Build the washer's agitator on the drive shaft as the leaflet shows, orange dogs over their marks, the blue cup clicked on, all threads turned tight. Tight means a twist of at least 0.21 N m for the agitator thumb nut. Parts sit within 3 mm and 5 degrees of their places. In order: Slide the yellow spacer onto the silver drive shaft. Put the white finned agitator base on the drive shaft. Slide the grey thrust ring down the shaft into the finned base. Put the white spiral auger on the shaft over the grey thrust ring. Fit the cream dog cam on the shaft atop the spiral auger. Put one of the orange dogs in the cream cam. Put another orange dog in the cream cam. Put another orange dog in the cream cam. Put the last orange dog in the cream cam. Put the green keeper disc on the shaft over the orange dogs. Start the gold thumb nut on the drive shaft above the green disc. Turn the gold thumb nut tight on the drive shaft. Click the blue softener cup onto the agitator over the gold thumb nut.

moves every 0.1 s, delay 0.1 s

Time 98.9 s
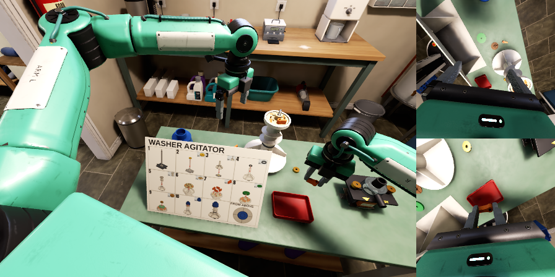C547 R587627330500600500578500437032e643582257 L519591371500600500571500571110e428533353

R491465533500522500500
R493472528500519500500
R494475526500517500500
R492474532500520500500e482481529
R490470542501525500500e477469535
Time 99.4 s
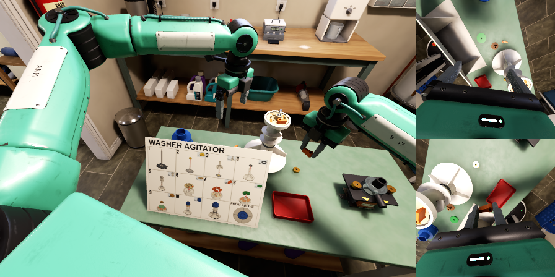C547 R583612347499600500549500413032e634575272 L519591371500600500571500571110e428533353

R488471551501529499500e469470539
R486476554500530499500e461478540
R486484553500529500500
R487489550501526500500
R491494540501520500500
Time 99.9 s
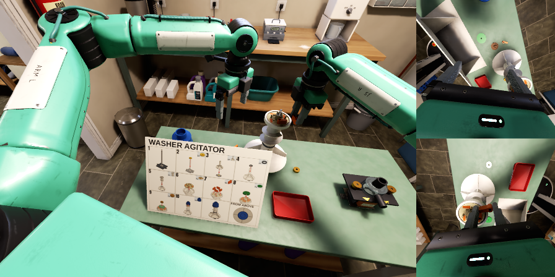C547 R577601374499600499499499400032e615563291 L519591371500600500571500571110e428532353

R494497527501513499500
R497500513501507499500
hold
hold
hold
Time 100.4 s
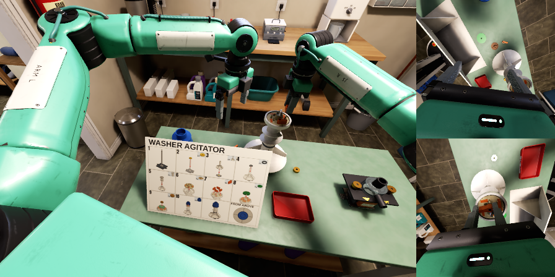C547 R575600382500600500486500401032e607561296 L519591370500600500571500571110e428532353

hold
hold
R501499498
hold
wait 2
R500501498
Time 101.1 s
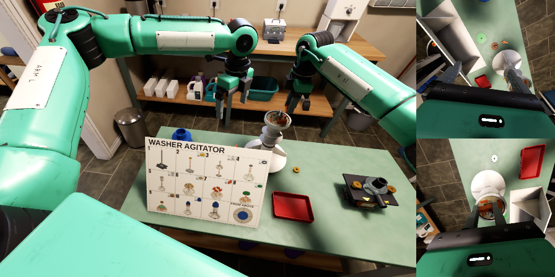C547 R575601382500600500487500401032e608561296 L519591370500600500571500571110e428532353

R500503498
R501504498
R501504498
R500504498
R500505499
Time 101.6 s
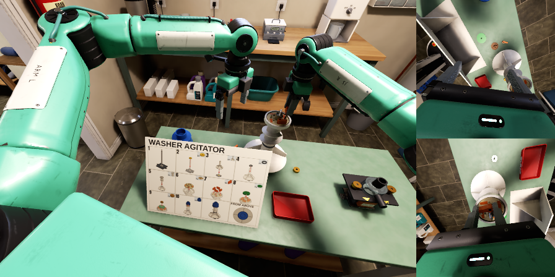C547 R575603381500600500487500401032e608562295 L519591370500600500571500571110e428532353

R500504499
R500504498
R500503498
R500503498
R500503499
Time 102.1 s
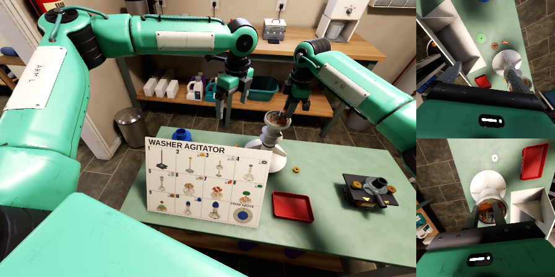C547 R575606381500600500487500401032e608563295 L519591370500600500571500571110e428532353

R500504499
R500504498
R500503498
R500503498
R500503499
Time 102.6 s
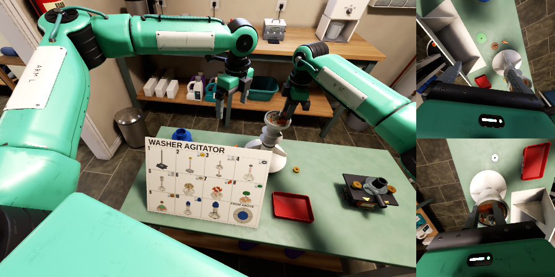C547 R575608381500600500487500401032e608565295 L519591370500600500571500571110e428532353

R500503499
hold
hold
R500499499
hold
hold
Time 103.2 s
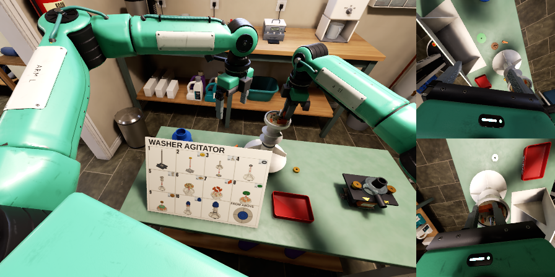C547 R575608382500600500487500401032e608565295 L519591371500600499571500571110e428532353

hold
R500499498500500500505 L487499499500507500460
L472500500500515500460
L456503501500523500460
R499497499 L447506501500528499470
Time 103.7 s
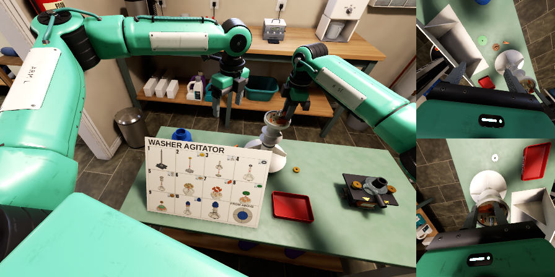C547 R575608381500600500487500401037e608565295 L509592371500600500583500555068e418535351

R500489499 L442512502500532499500e449514485
R501479497 L443516502500533500500e452515483
R504471488 L449519501500531500500e459516483
R508469477 L456521500500528500500e466516484
R514477462 L466520499500522501500e475512487
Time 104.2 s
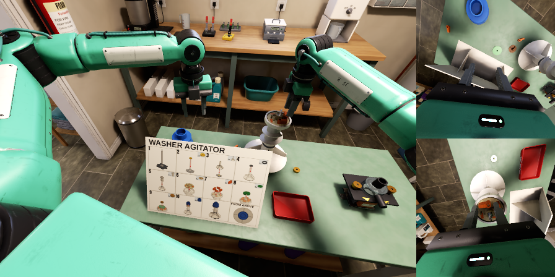C547 R576599379500600500487500401037e613560293 L483600372501600500600499508050e393543342

R518486451e542492470 L472519500500519501500
R520492446e544490464 L472524500500521500500
R518492447 L466531500500525500500
R515493450 L461538500500529500500
R513495456 L460544501500532499500
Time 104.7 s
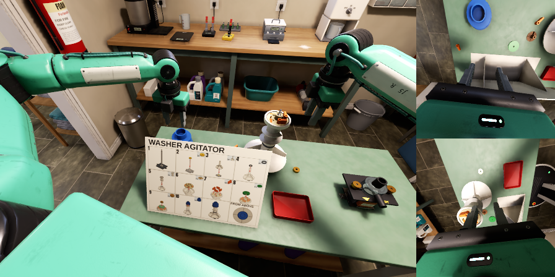C547 R584593354501600501487501401037e634558276 L465614373500600500594500466050e379550334

R511496466 L462547501500533499500
R508497476 L465548501500533500500
R505498487e508488489 L466550500501533500500
L468550500501532500500
L470547500500530500500
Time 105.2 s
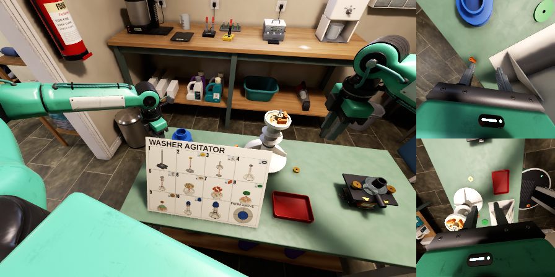C547 R589592342500600500487500401037e640555267 L445641374500600500558499419050e370559325

L474544500500528500500
L481533500501522499500
L487522500501515500500e500501501
L493510499500507500500
L498502499500502500500
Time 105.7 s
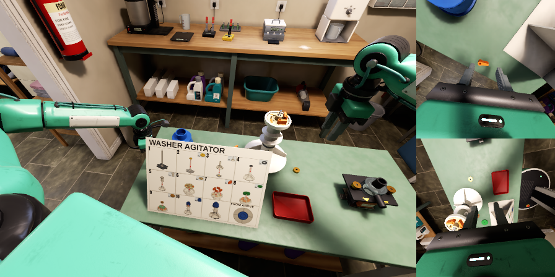C547 R589591342500600500487500401037e641555267 L435659374500600499522499402050e369560324

hold
hold
hold
hold
L502498499
L503498499
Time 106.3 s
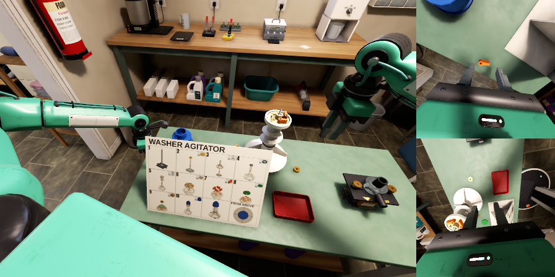C547 R589591342500600500487500401037e640555267 L434659374500600499522499402050e369560324

hold
hold
hold
L496507499501499500500
L492515500
L491520499500498501500
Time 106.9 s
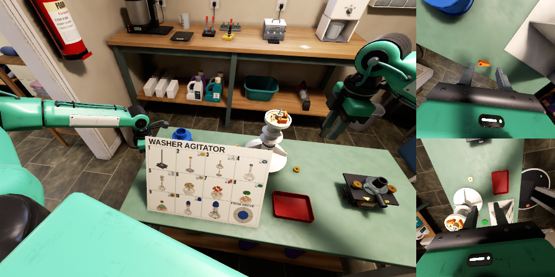C547 R588591342500600500487500401037e640555268 L434661375500600500523500403050e369561324

L495521499
L498519499
L500513499501500500500
L500507499
hold
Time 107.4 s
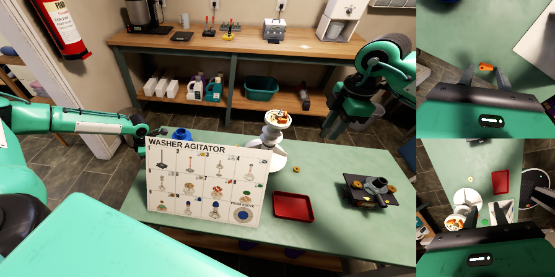C547 R589591342500600500487500401037e640555267 L432670375500600500524500403050e371564326

hold
hold
L500498498500500500481
hold
hold
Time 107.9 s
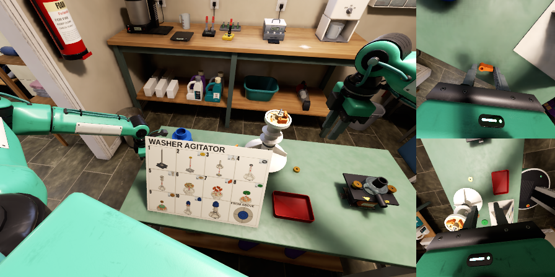C547 R589591342500600500487500401037e640555267 L431671374500600500524500403032e371564325

hold
L502492500
L504480500
L513470499500501500500
L528465499500503500500
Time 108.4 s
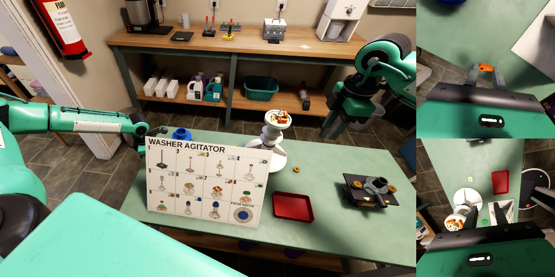C547 R589591342500600500487500401037e641555267 L434664375500600500523500403032e370562325

L542467500500504500500e518492519
R501500499 L552469501500504500500
L555472501500504500500
L554473500500505500500
L555472500500505500500
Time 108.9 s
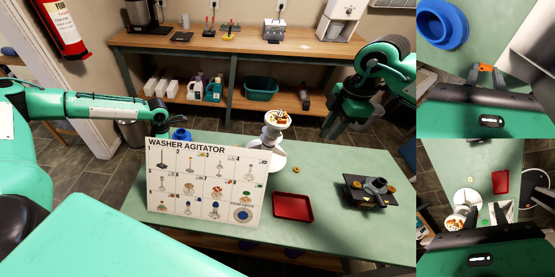C547 R588591342500600500487500401037e640555267 L460648376500600500516500401032e382559336

L555473500500505500500e540491528
L555473500500504500500e542490527
L555473500500504500500e543491524
L555473501500505500500e545492522
L554473501500505500500e545490519
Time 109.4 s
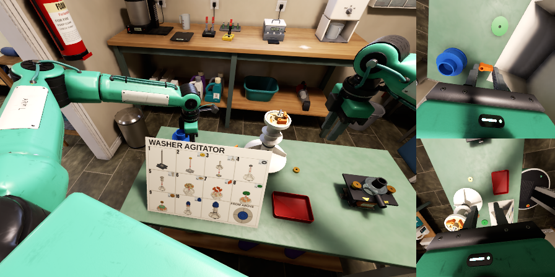C547 R588592342500600500487500401037e640555267 L489635376500600500507500400032e403555349

L554473500500504500500e547491517
L554472501501504500500e550491515
L555472501501505499500e550488512
L554474500500505499500
L554473501500505500500
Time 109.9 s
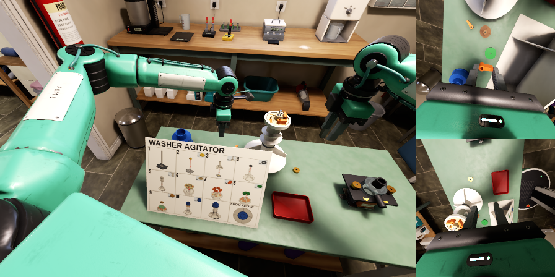C547 R588591341500600500487500401037e640555267 L518621377500600500499500400032e428549356

L555472501500505500500
L554473500500504500500e556492501
L554473501501504499500e554489497
L552474501501504499500
L548476500501504500500
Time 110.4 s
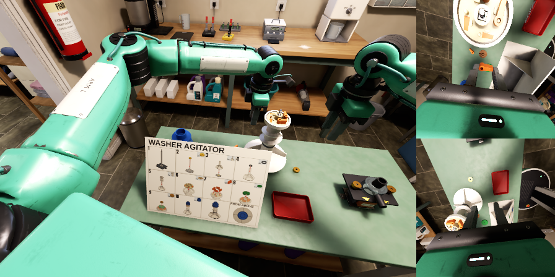C547 R588591341500600500487500401037e640555267 L547606378500600500491500400032e456543356

L540479500500504500500
L529485500
L516491500501501499500
L506495500
hold
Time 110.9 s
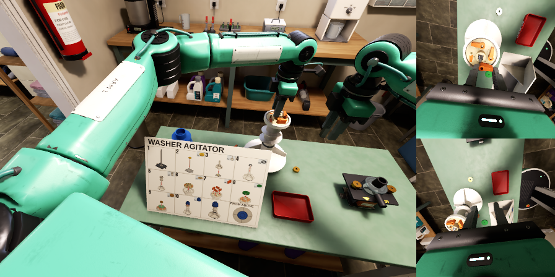C547 R588591341500600500487500401037e640555267 L560600378500600500487500401032e470542353

hold
hold
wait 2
L497500499
hold
L497500500
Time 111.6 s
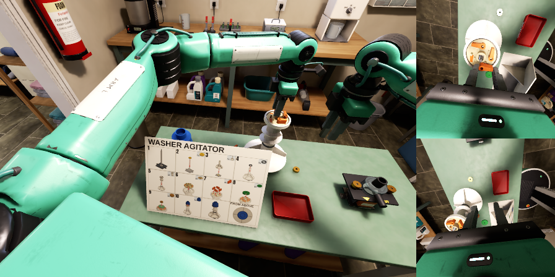C547 R588591341500600500487500401037e640555267 L560600379500600500487500401032e470542353

hold
L499499499
hold
L498500500
L496502501
L495503502
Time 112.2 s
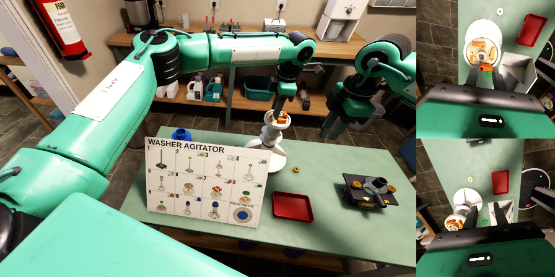C547 R588591341500600500487500401037e640555267 L559601379500600500487500401032e469543353

L496503501
L496503501500499500500
L496504501e502500500
L497504500e502501500
L498503499
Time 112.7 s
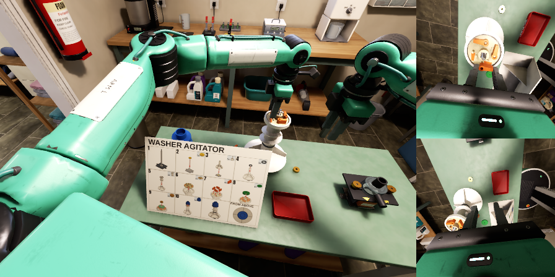C547 R588591341500600500487500401037e640555267 L558603380500600500488500401032e468543353

L499504499
L499504500
L499504499
L499503499
L499503499
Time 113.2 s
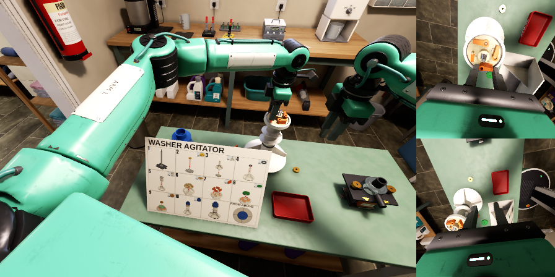C547 R588591341500600500487500401037e640555267 L558606380500600500488500401032e468545354

L499504499
L499504499
L498503499
hold
L499501499
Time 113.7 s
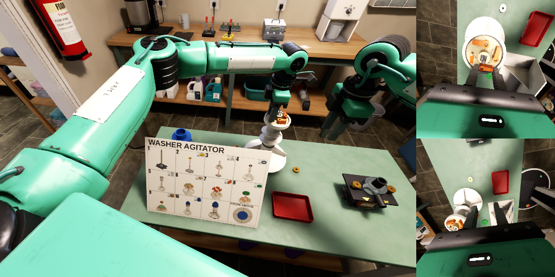C547 R588591341500600500487500401037e640555267 L558607380500600500488500401032e468546354

hold
hold
L499499499
hold
hold
hold
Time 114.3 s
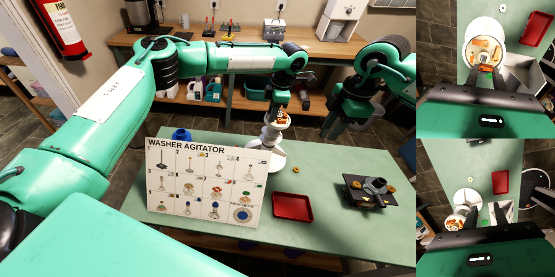C547 R588591341500600500487500401037e640555267 L558607380500600500488500401032e468546354

L499499499500500500505
hold
hold
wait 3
L499496499
L499485499
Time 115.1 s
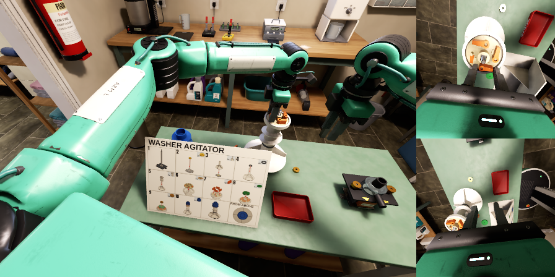C547 R588591341500600500487500401037e640555267 L558607380500600500488500401037e468546354

L495478502500502500500
L484483509500508500500
L472497517500515500500
L463515523500520500500e473509506
L461531525499522500500e473517506
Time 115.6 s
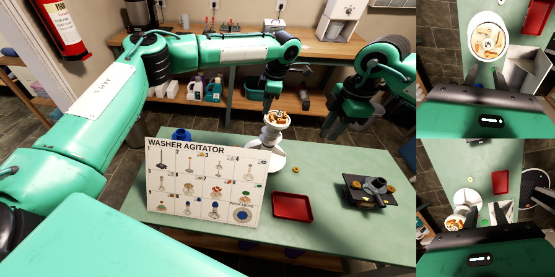C547 R588591341500600500487500401037e640555267 L548603387500600500469500405037e460544355

L465541522499521500500e477522505
L471547518500519500500
L478552513501516500500
L485555509500513500500
L490557505500511499500e501532499
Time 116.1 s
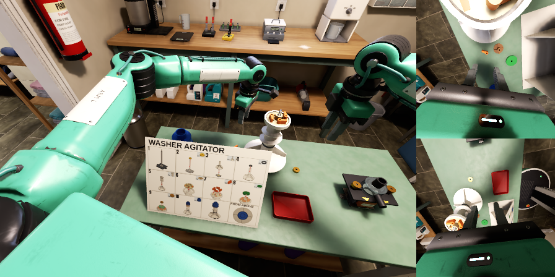C547 R588591341500600500487500401037e640555267 L534630396500600500440499420037e451559357

L495556502500509499500e507529498
L497552500501507500500e510528497
L499546498501506500500e513527497
L500535499500504500500
L500522499500503500500
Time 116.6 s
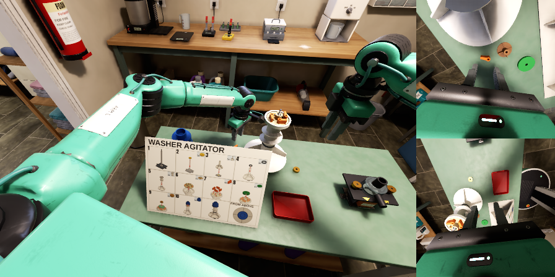C547 R588591341500600500487500401037e640555267 L533656397500600500430499428037e454571356

L500510499
hold
L499498499
hold
L499501499500500500513
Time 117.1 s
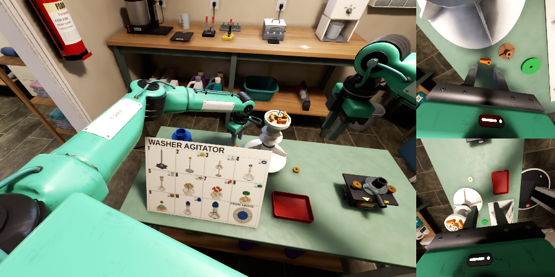C547 R588591341500600500487500401037e640555267 L533658397500600500429500429037e455573355

L499510498
L499518498500499499500
L499522498
L499521499
L500517499
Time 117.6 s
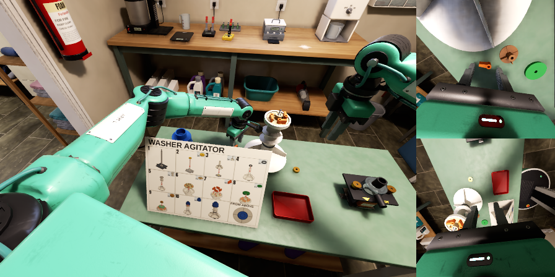C547 R588591341500600500487500401037e640555267 L533668396500600499430500429050e456579354

L500512499
L500506499
L499501499
hold
hold
hold
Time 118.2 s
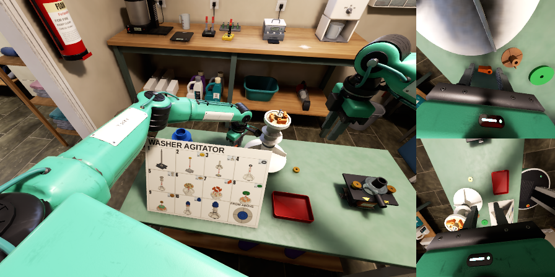C547 R588591341500600500487500401037e640555267 L533671396500600500430500429050e457581353

hold
hold
hold
L500498499500500500480
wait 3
L499495499501499500500
L499482499501497500500e500489503
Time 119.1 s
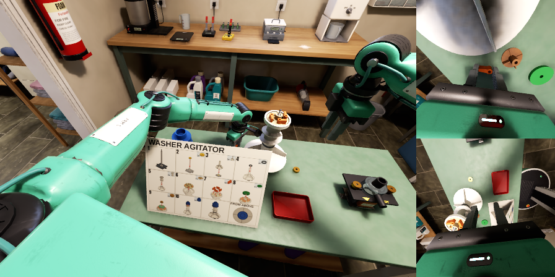C547 R588591341500600500487500401037e640555267 L533670396500600500430500428032e457581354

L500467499500493500500e498481505
L503454498500483500500e496476505
L505449497500473501500e498475504
L506447498500466501500e500474503
L507449497500463500500e503476503
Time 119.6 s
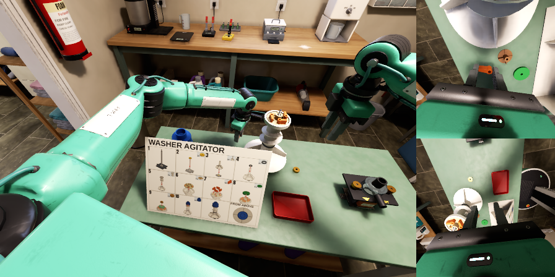C547 R588591341500600500487500401037e640555267 L535648396500600500461500408032e454567356

L507450498500462500500e502476501
L506450497500462500500e504477501
Re499501501 L507450497500463500500e506476500
L508451497499463500500e509476499
L509452497500463500500
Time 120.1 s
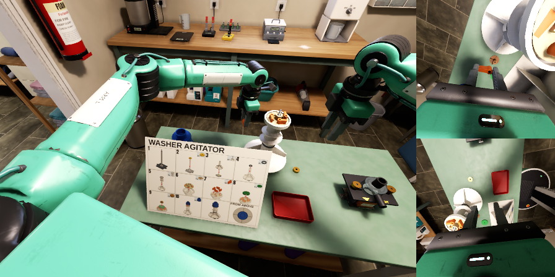C547 R588591341500600500487500401037e640555267 L539622395500600500528500404032e455554357

L510455497500462501500
L512457496500462501500
L515462495500464500500
L518473494500468500500e523487495
L523484493500471500500e527490493
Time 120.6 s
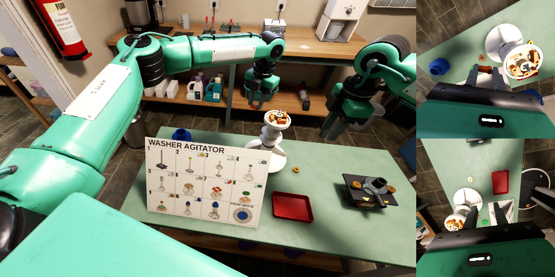C547 R588591341500600500487500401037e640555267 L547602393500600500581500441032e461544355

L532493491500471500500
L536498490501471500500
L533500491501475500500
L524499493500481500500
L511499496500490499500
